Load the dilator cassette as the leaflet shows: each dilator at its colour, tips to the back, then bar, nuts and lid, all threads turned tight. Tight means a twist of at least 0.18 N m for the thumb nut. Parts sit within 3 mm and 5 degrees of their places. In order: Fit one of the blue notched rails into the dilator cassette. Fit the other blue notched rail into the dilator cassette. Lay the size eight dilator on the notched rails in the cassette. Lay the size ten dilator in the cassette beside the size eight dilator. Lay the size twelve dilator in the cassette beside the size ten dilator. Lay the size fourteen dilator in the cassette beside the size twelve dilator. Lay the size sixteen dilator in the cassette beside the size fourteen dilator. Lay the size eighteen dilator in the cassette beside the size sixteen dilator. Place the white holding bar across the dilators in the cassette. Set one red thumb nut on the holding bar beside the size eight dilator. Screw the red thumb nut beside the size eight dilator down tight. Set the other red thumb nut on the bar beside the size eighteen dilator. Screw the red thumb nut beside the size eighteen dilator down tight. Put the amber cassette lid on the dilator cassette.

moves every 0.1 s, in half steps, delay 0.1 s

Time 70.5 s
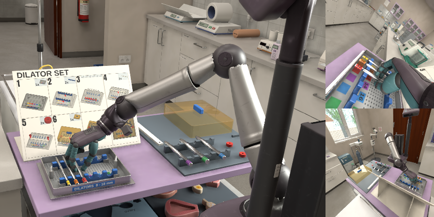C521 R448660526482598490412479458015t515531625i524562626m506561625r490543556l478542551e553568530

R504462499
R515438505i500501500r500499501l500500501
R532426513502500499500m500499500r500498504l500499504
R564438528501498497500l501497504
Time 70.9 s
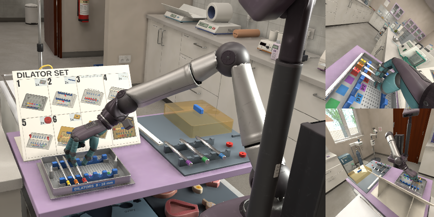C521 R449654526482598490412479458016t515531625i524562626m507563626r490542556l478542551e555566527

R593460540502498496500i499500500r500499507l500499504
R614482550501498494500l500500502
R620490553504498495500r500500504l501500502
R622496552503498493500r500500502l501500502
